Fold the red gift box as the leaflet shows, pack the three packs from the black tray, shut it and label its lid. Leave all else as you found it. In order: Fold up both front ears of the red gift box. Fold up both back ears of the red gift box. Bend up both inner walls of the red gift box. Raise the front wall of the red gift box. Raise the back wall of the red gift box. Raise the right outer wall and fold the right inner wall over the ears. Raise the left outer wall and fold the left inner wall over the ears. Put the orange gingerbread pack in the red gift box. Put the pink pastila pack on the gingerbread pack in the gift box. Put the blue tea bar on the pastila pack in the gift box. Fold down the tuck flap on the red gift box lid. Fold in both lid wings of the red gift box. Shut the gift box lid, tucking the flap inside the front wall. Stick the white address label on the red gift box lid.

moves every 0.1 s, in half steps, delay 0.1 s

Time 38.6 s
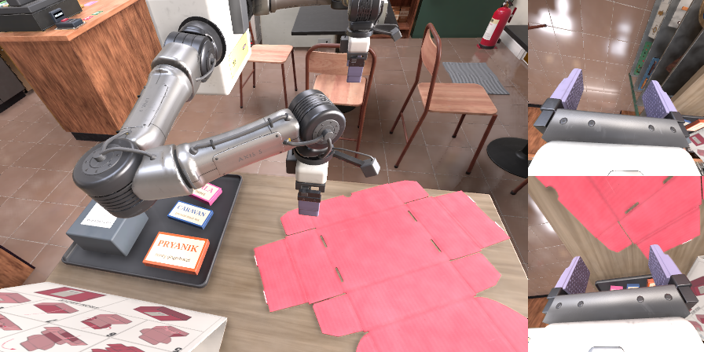C546 R516612343500600500481500402094e437576325 L559604453500600500481500402094e565570533

hold
R500494500 L500494500
R500482500e500482500 L500482500e500482500
R500466500e500464500 L500466500e500466500
R501452498e500454500 L501452498e500454500
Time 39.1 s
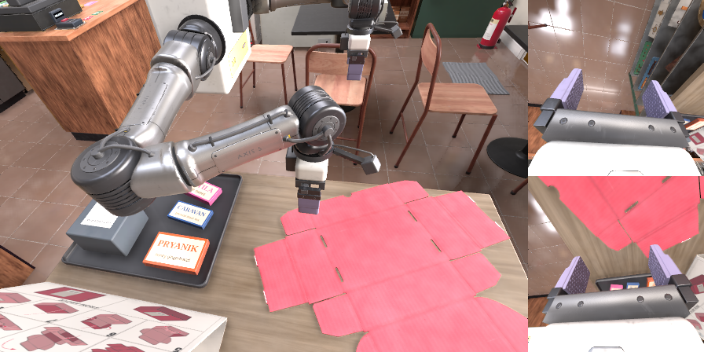C546 R516610343500600500481500402094e437575325 L559601453500600500481500402094e565568533

R500448500e500454500 L500448500e500452500
R500448500e500452500 L500448500e500450500
R500454500e500452500 L500454500e500454500
R500460500e500456500 L500460500e500456500
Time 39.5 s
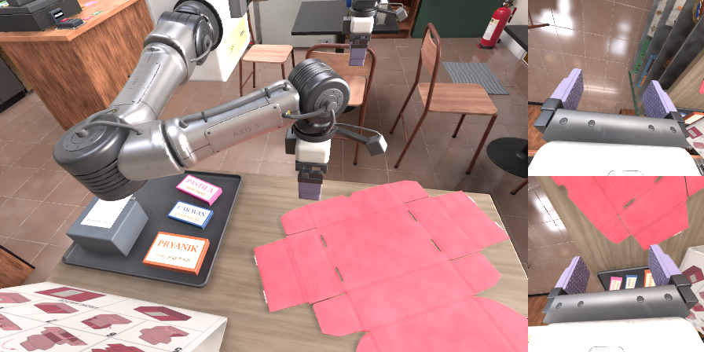C546 R516599343500600500481500402094e437565325 L559590453500600500481500402094e565558533

R500472500e499464502 L500472500e500466500
hold
hold
hold
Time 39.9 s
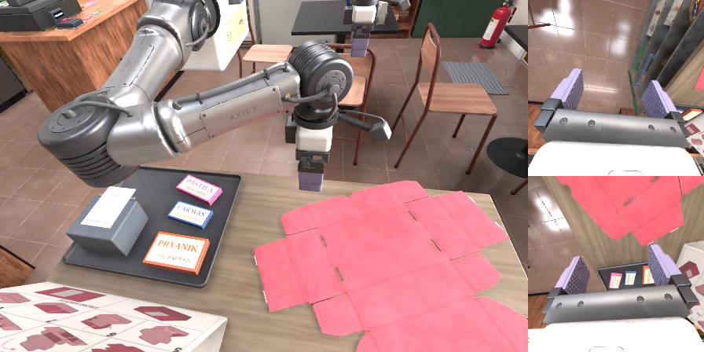C546 R516594343500600500481500402094e437558325 L559586452500600500481500402094e565551533

R500496500
hold
hold
B500500495
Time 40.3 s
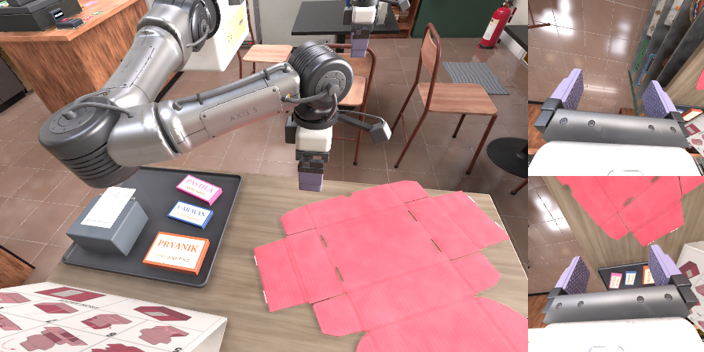C546 R516594343500600500481500402094e437558325 L559586453500600500481500402094e565551533

B500500487
B500499477
B500499468
B500499460
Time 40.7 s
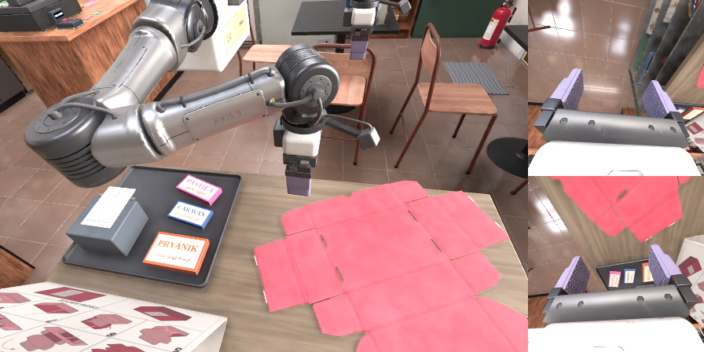C546 R509594340500600500476500403094e431558326 L558586447500600500476500403094e567551529

B500499452
B500499444
B500499437
B500499432
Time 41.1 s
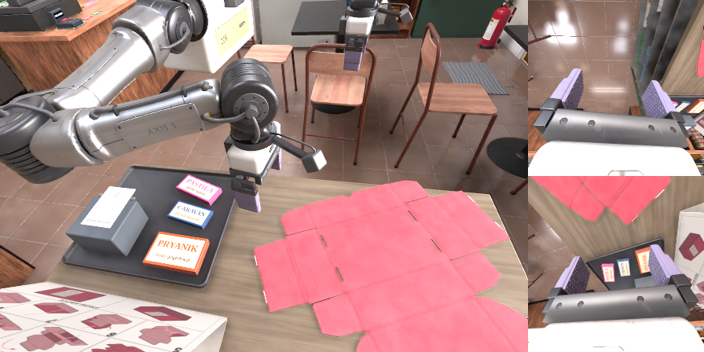C546 R485594331500600500460500408094e404558331 L551586429500600500460500408094e574551506

B501498427
B501498423
B500498419
B500498417
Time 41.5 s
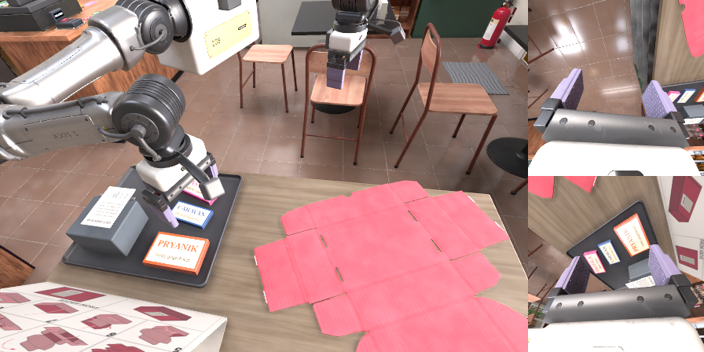C546 R451594326500600500440500420094e372558344 L538586406500600500440500420094e577551477

B501498416
B502498415
B501499416
B501499419
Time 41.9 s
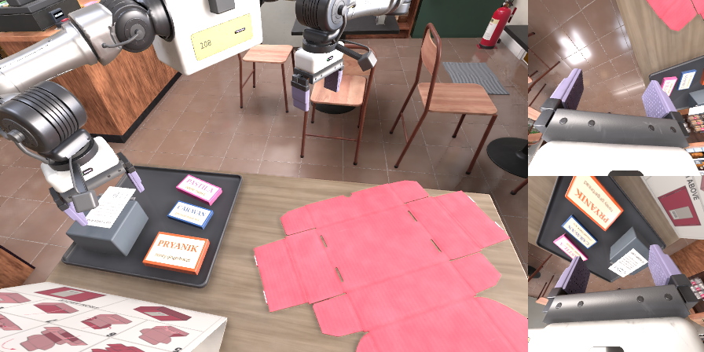C546 R414594329500600500422500437094e342558367 L518586386500600500422500437094e574551444

B501499422
B501498425
B501498430
B502499436
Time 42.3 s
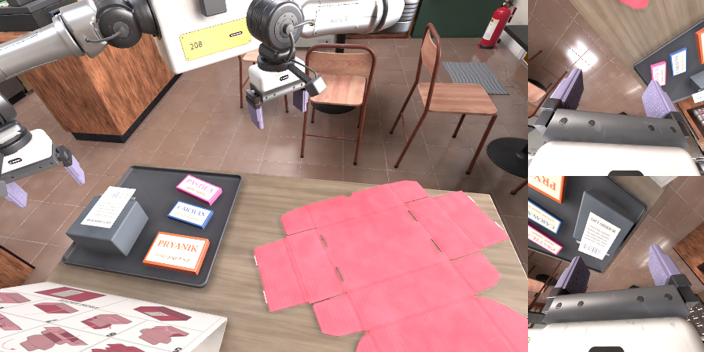C546 R382594340500600500410500456094e320558393 L496586372500600500410500456094e563551417

B501500442
B501500449
B501499457
B500499465
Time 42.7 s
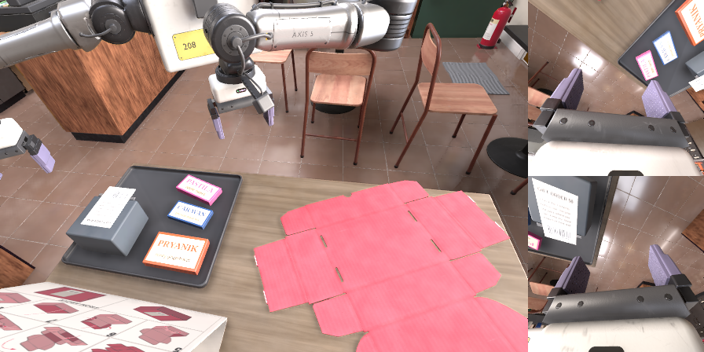C546 R362594352500600500405500470094e309558413 L480586366500600500405500470094e553551400

B500500474
B500500483
B500500492
hold
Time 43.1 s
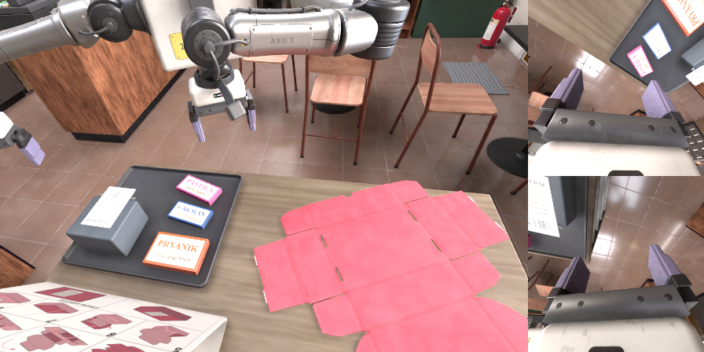C546 R356594357500600500403500475094e306558420 L474586364500600500403500475094e549551394

hold
hold
hold
hold
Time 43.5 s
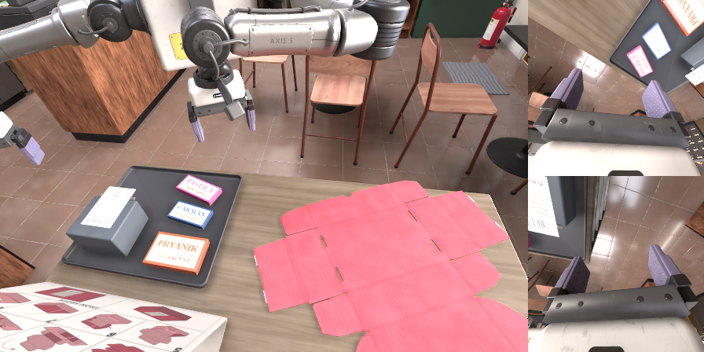C546 R356594357500600500403500475094e306558421 L474586364500600500403500475094e549551394

Re502510497
Re504528498
Re506544499
Re509546495
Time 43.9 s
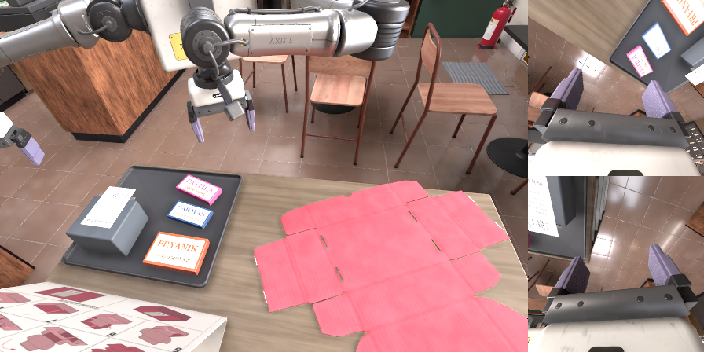C546 R356594357500600500403500475094e307563420 L474585364500600500403500475094e549551394

Re512552494
R506502499500500500460e513546490 L504500501500500500460
R538508497500500500460e515526474 L528510499500500500460
R571516494501500498460e523522454 L556520500499500502460
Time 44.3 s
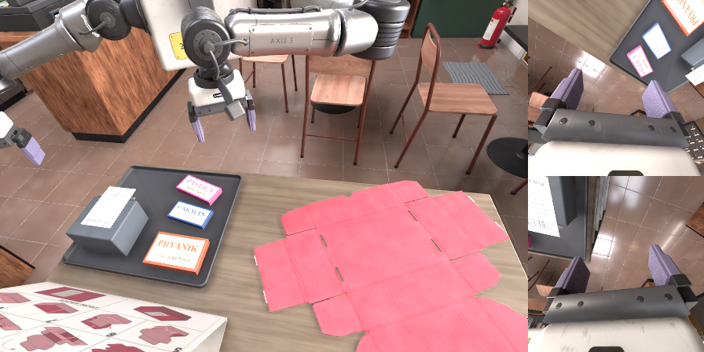C546 R358595356500600500403500475094e310572417 L476587364500600500403500475094e551552395

R593520492e539534437 L576526501
R607524490500500497460e548538429 L584530503500500503460
R615524489500500497462e550522423 L587532502500500503460
R615526489e553510422 L590532502499498502468
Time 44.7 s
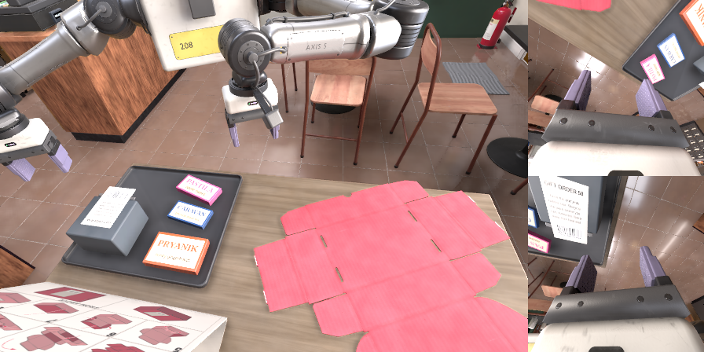C546 R377599355501600500403501475064e316577407 L490592365498600500403498475067e561555401

R617526487501498496500e559504422 L591532500499498502500
R618526489e559498424 L591532500500500503500
R617526490e564494425 L592532503
R614526490501500498500e578510429 L590532502499500502500
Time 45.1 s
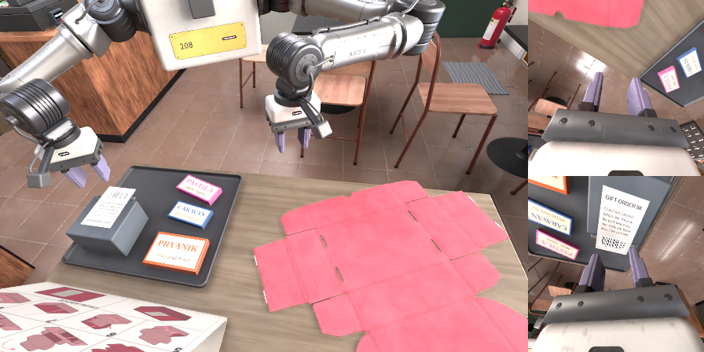C546 R402604352503600501403503475040e328578390 L509599365497600499403496475040e575559413

R615526489501500496500e582510435 L591532500
R617526490e587514441 L590532502499500502500
R613526489 L590532502500500503500
R615528489500500497500 L590534502500498503500
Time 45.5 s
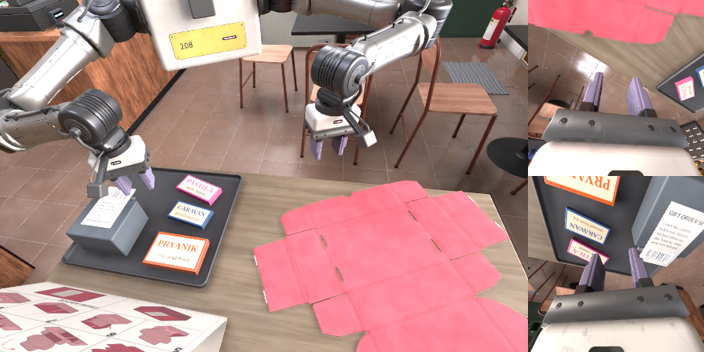C546 R429610349504600501403504475040e351582373 L531606365495600499403495475040e587562428

R617526490501500496500 L592532503499498502500
R617524490 L590532502499500502500
R614526490 L591532500499500502500
R615526489500498497500 L591532500499500502500
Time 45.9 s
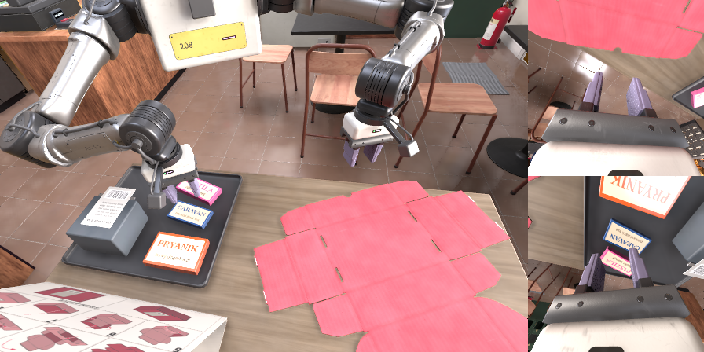C546 R450615348506600502403506475040e368586368 L548612366493600499404493475040e591563436

R615526489501498496500 L590532502499500502500
R615526489501500496500 L590532502499500502500e514498531
R613526489 L590532502499498502500
R615526489500500497500e608494501 L590530502499498502500
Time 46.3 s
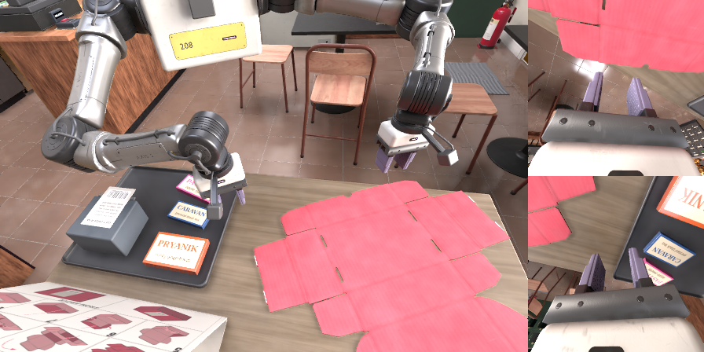C546 R475621345508600503404508474040e391589365 L567619366492600498404492474040e594564444

R611526488 L586534501500500503500
R600528489501500496500 L580536502499500502500
R580536492 L563540501499500502500
R551544494 L540546501
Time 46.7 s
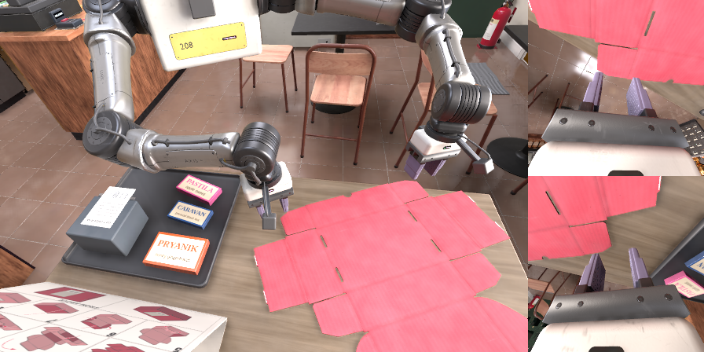C546 R497626343509600503404510474040e413588366 L585626366490599497404490474040e595566447

R525542497 L518542499
R505524497498500499500 L504524501
hold
hold
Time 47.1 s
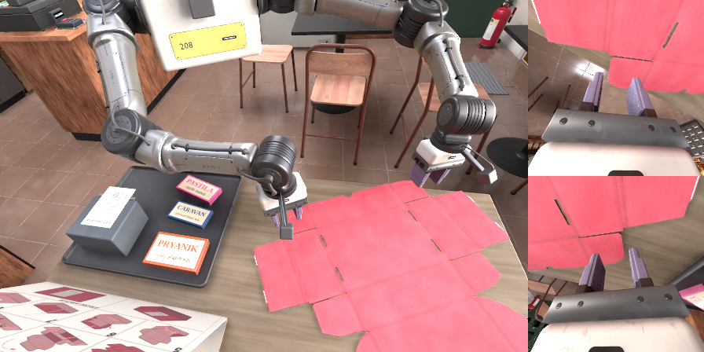C546 R503633342510599503404510474040e421590369 L589633366490599497404489474040e595569447

hold
R502524501499500502500 L497522498501500498500
R502546501499500504500 L494544498501500496500
R502550504 L493550499
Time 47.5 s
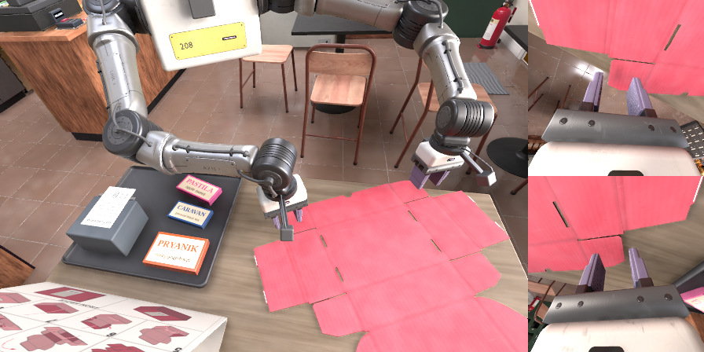C546 R503636343509600502404509474040e421590369 L588636366491600498404490474040e594569446

R504538501 L494540501
R510520503 L491522498
R516510502 L485512496
R523510506 L479512494500500503500
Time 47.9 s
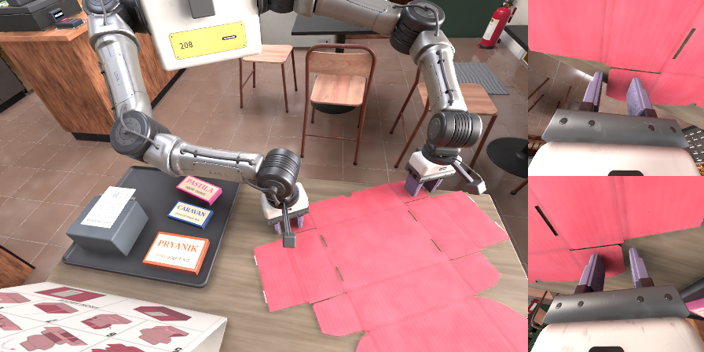C546 R503642343507600502404507475041e424592371 L587641366493600498404493473040e593572445

R524508509 L472510493
R517508508 L472510493
L478510496
hold
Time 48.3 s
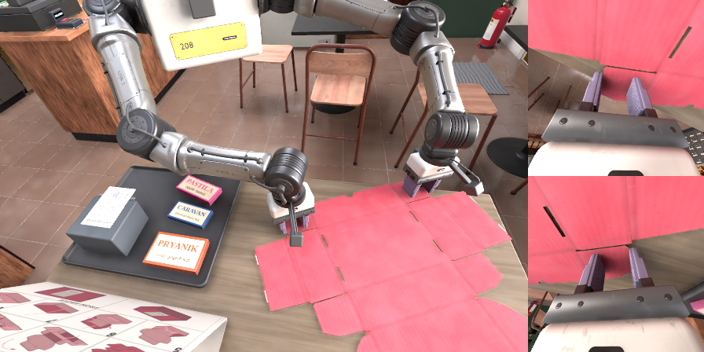C546 R506642343506600502403506475041e427592372 L586641365494600498404494473041e593573444

hold
R506502505501498496500 L478504496499502504500e498498496
R507496508500498497500 L480498497e501490496
R504490518500500500500 L478492503499504502500e503492502
R504486534499502502500 L479488511500506497500
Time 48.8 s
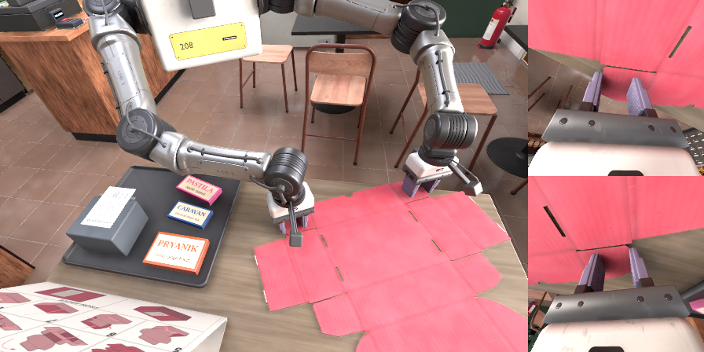C546 R505641344504600501403504475041e427592372 L585641366495600499404495474041e593571445

R505488552500506500500e487506500 L480488522500508497500
R502494565500508500500e482514501 L479494530500508500500
R499496573501508498500 L476496534500510503500
R498496574501508498500 L474498536500510503500
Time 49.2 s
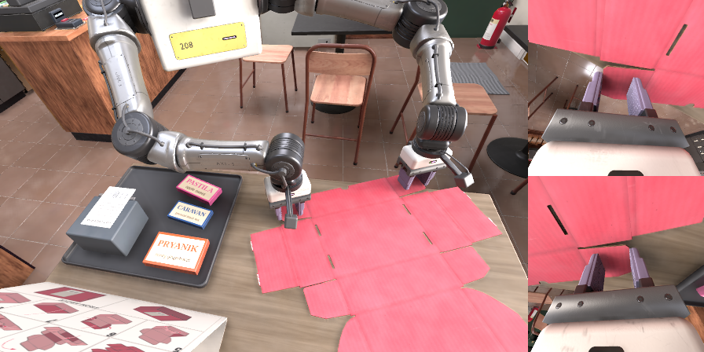C546 R504640353501600500402501479041e424593372 L584639371499600500402499478041e595570448

R499494573500508497500 L474498536500510503500
R499494573500510497500 L474498536500510503500
R499496573500510497500 L474498536500510503500
R500496568501508498500 L473500535500510503500
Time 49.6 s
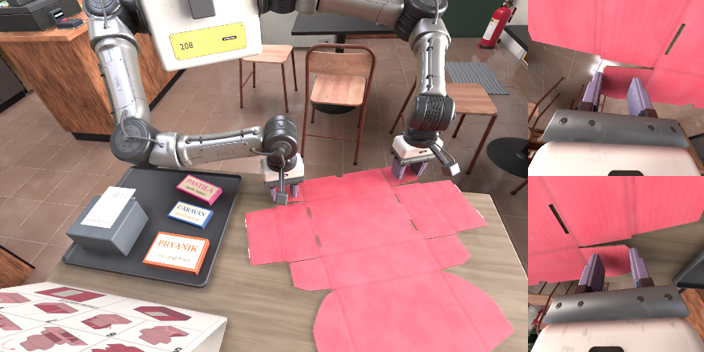C546 R501639368499600500401499487041e420599374 L582638380501600500401501486041e598568456

R503496558501506498500 L475500529500508503500
R505494545501504498500 L476498521500506503500
R513488528499502504500e522490502 L476490511501504496500
R519478518499500512500e536468493 L472482503501502488500
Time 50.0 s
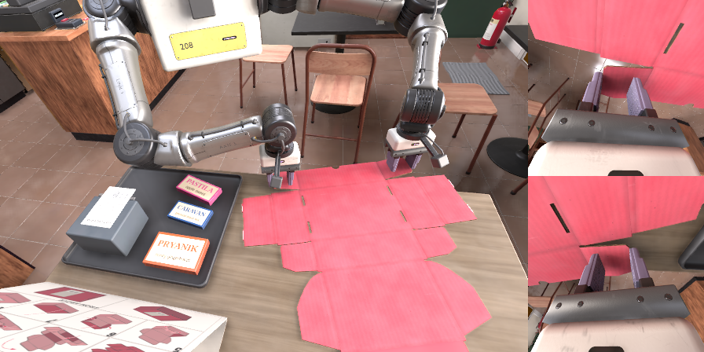C546 R499638377495600499401495491041e421600375 L581637385505600500401505491041e599567460

R521478509500500510500e539462490 L473484499502500491500
Re519476492 L478496498501500498500
R493514505502500484500 L499518502499500517500
R475532503504498462500 L518536504499500537500
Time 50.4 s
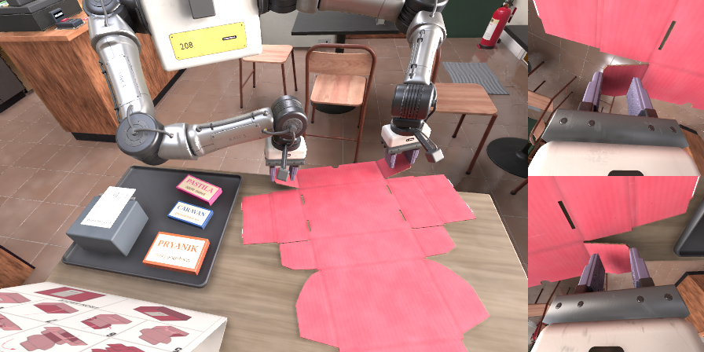C546 R501634377489599499401489491041e425595373 L580634385511599501401511491041e599566459

R475538503504500452500 L516538505496500548500
R487526500505500455500 L506524502495500545500
R508510499503500470500 L497508498495500529500
R517496498502500484500 L490496497498500516500
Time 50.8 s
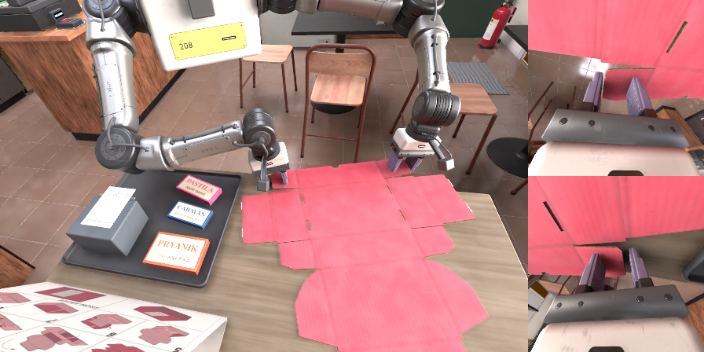C546 R497641377519598502402519491040e409603374 L582641385481598499402481491040e599568462

R517482501500500487500 L487480497499500512500
R516466502501500483500 L486464499498500516500
R520454503503500477500 L477454497498500522500
R528450504503500474500 L471452498499500527500e503484505
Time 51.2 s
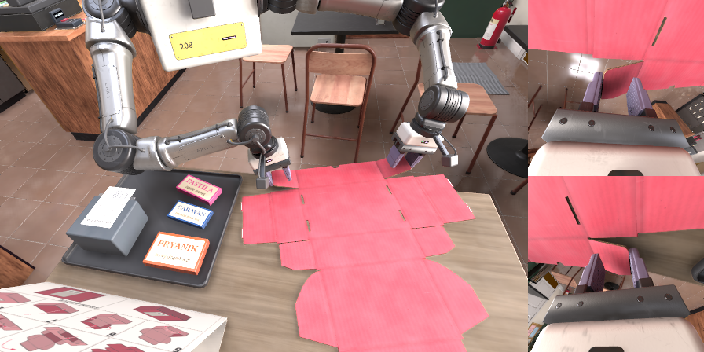C546 R500636377529596502405530492041e406604374 L580635385471596497405470491040e599567464

R535454504503500474500 L464456497499500527500
R539460505501500476500 L460462496499500524500
R541470506502500484500e521494499 L460470496498500516500
R542480505 L460478496
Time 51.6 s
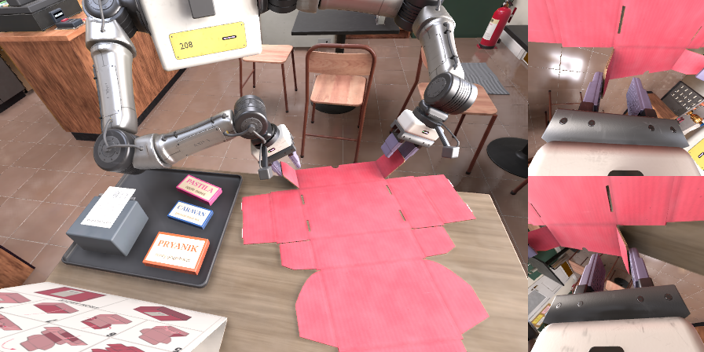C546 R507626378546589504411546492040e406604375 L572626384454589496412454492040e600565465

R548494504500500500500 L452492496500500500500
R555508505499500504500 L445508495501500496500
R556518506499500507500 L444520494501500493500
R553526506499500507500 L448526495501500493500
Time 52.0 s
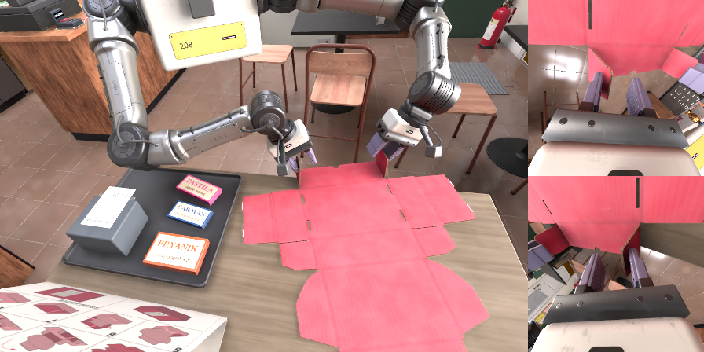C546 R518626379545589504411545492040e416602375 L562626383455589496411455492040e600565463

R546534506499500507500 L452532496501500493500
R538538504 L461538498
R526540503499500502500 L470542499500500497500
R516540502 L480540500
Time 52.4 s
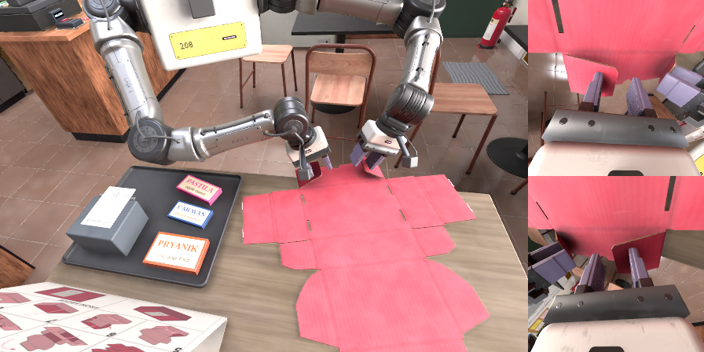C546 R528634380541591504409541492040e428602380 L552634382459591496409459492040e598570458

R509530502 L488528499
R502510501500500503500 L497512500501500498500
R491482498500500510500 L509482502502500491500
R477456497499500517500 L523456503501500483500
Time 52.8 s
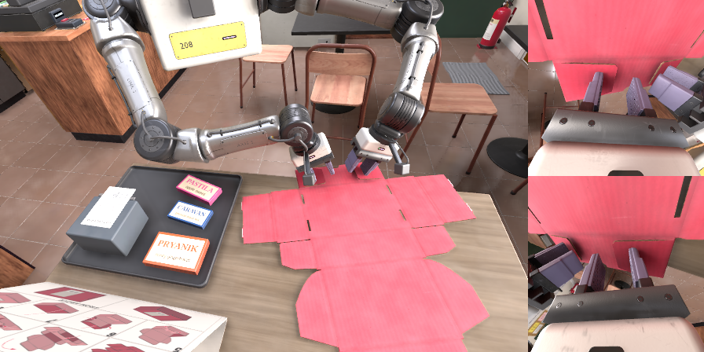C546 R528636380537593503408537492040e429602380 L552636382462593497408462492040e597571457

R460446496497500523500e498460470 L543446503501500476500
R444456494496500528500e489462469 L558458504504500472500e509466507
R432476493497500526500e477476474 L568478505503500474500
R430494489499500524500e470488479 L568494500503500477500
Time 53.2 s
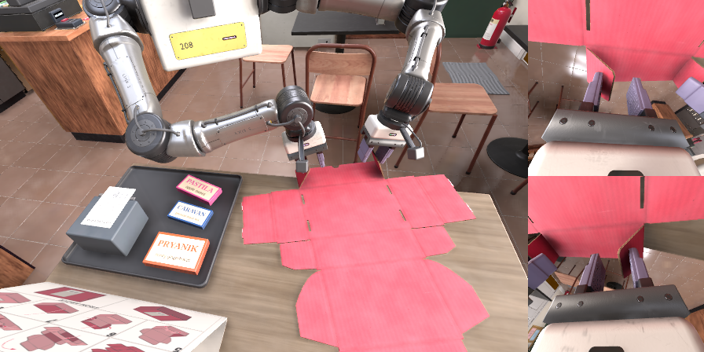C546 R519627379523597502403523491040e429596376 L561627383478597498403478491040e599566459

R454502461499500517500e481484482 L551504471502500484500
R483502431500500510500 L526502434500500490500
R499500410501500506500 L517500414499500494500
R496502411499500504500 L518502412498500496500
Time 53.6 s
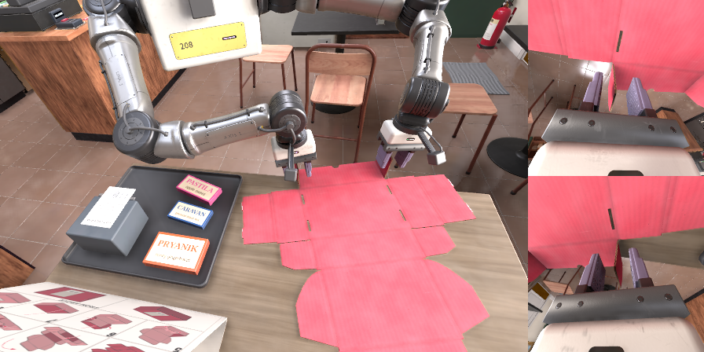C546 R511628367512599501401512491040e425591371 L571628372488599499401488491040e597565450

R490506416489500501500 L526508419491498495500
R483510415478502498500 L531510418480498497500
R478512412474504497500 L539510418474498497500
R473510411473504499500 L541512418472498496500e483508466
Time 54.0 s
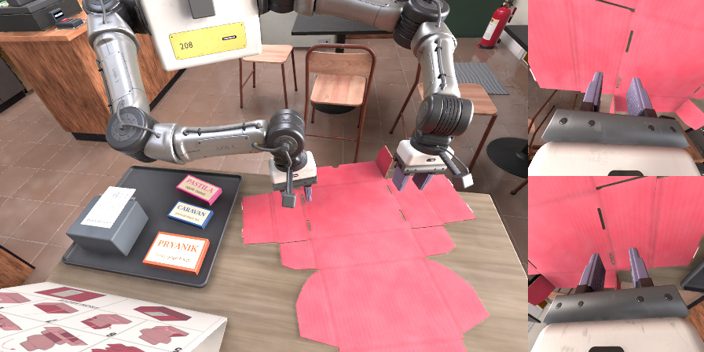C546 R509629351511599492401511491040e424589370 L576629357490599490401489491040e593568442

R473510411473502499500 L543514419472496496500
R474512413474502497500 L543512419472496496500
R474512416474502497500 L541512418471496498500
R476510420474502497500 L539512424474498497500
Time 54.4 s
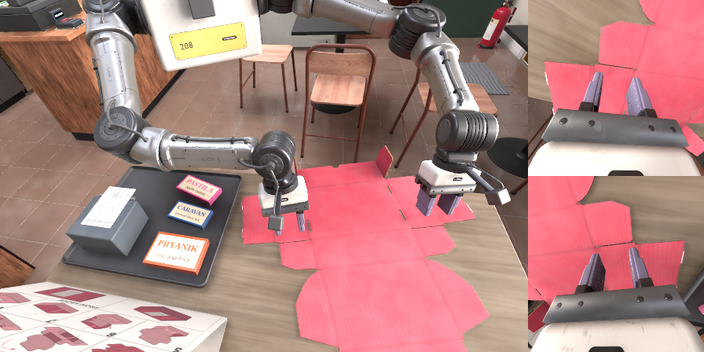C546 R503632332512595473401510491040e420587367 L585631340493596471401490491040e589570434

R482506448484502498500 L525508451484498498500
hold
R502500501 L503500500
L502500501498500499500
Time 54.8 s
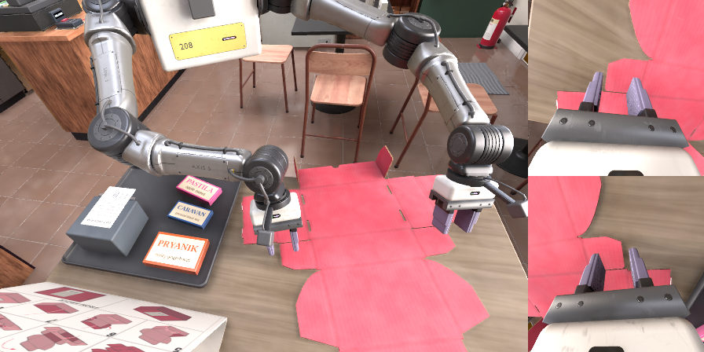C546 R500633323513592464401510491040e417587366 L589633331494592463401489491040e584573428

R502504501 L500504500
R503518500499500502500 L498518499
R505534504499502504500 L500534500500502497500
R506540505 L499540502
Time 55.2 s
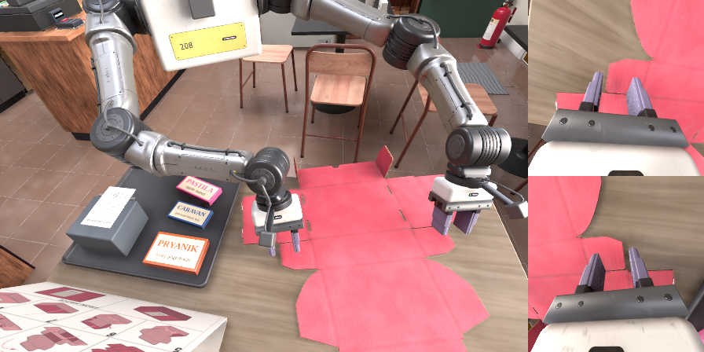C546 R501635323512592463401509491040e418587367 L589635331494592462401490491040e584574429

R506534502500500500500 L497534500
R508520499 L491518498
R514508501 L482508496
R522506502 L477508497
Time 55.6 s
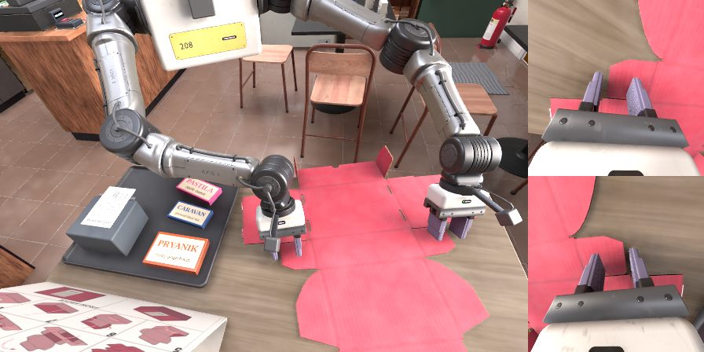C546 R502640324510593464401507492041e421589369 L588640331496592462401492491040e583577428

R526506503 L472506496
R519500502500500497500 L478502498499500502500
R514494501498500499500 L481496498500500500500
R516484502498500506500 L480486497501502496500e502484497
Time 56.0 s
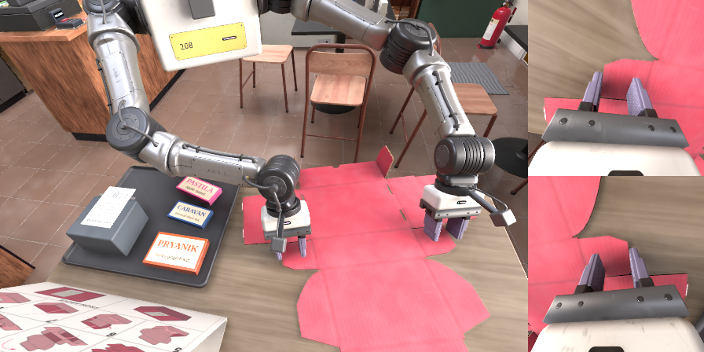C546 R504640324508593464401506492041e424589370 L587640331498592462401494491041e583577428

R516472505497500513500 L478474496501502488500
R523466506498498516500 L477470494501500483500
R525470507499498514500 L474472495501500483500
R522478507500500510500 L475482496501502488500
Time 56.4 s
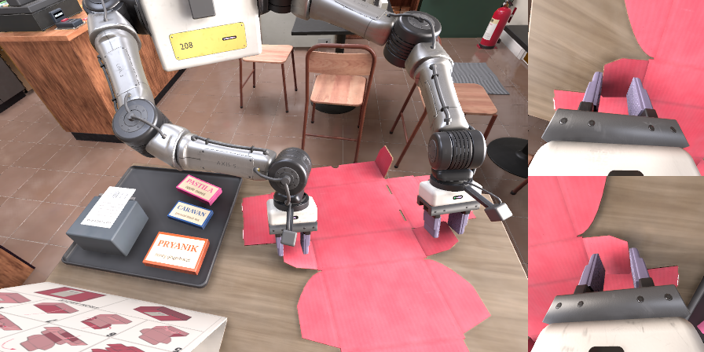C546 R505635323497592462401493491041e429585370 L586635331510592463401507491041e584573428

L480492497
R496512505501500483500 L501516498499500517500
R475532503503500464500 L520534500497500536500
R473538502505500455500e404546486 L518538504494500546500
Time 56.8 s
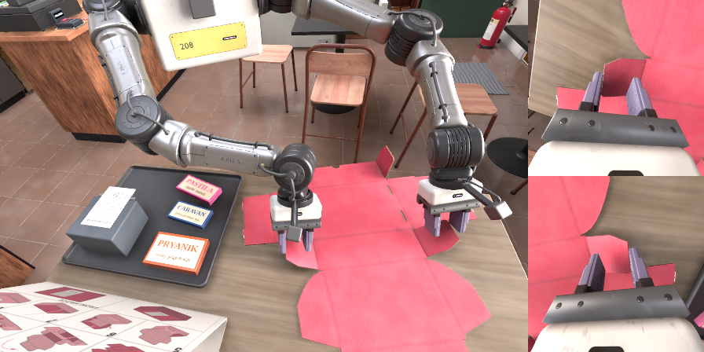C546 R505634324499593462400496491040e431583370 L586634331507593464400504491040e584571427

R487526500503500457500 L506524502494500543500
R508510499502500468500 L497510500497500530500
R516498500501500483500 L490498497498500516500
R517480501503500487500 L484482498499500512500
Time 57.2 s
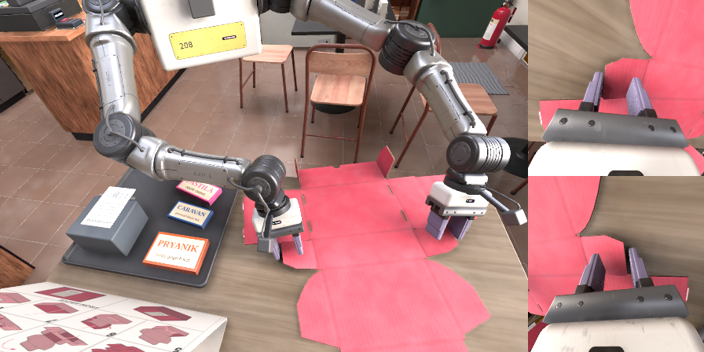C546 R504638324524590464403522491041e416592369 L587639331483590461403478492040e582577428

R516466502502500484500 L481464498498500516500
R523454503501500476500 L472454496497500523500
R532450505502500471500 L467452497498500529500
R538454507502498471500 L460456496498502529500
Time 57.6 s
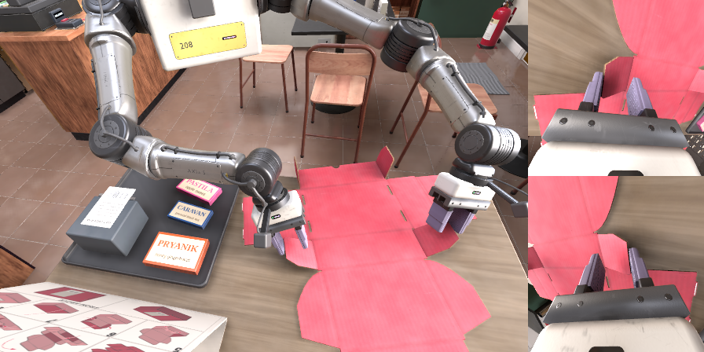C546 R507630324537586465407536492041e413591368 L583629331470586459407464491040e584576429

R542462508501498476500 L455464495499502524500
R542472505501500486500 L457470497499500514500
R543478503e533484500 L458476495e506488502
R549492503e548482504 L455492493
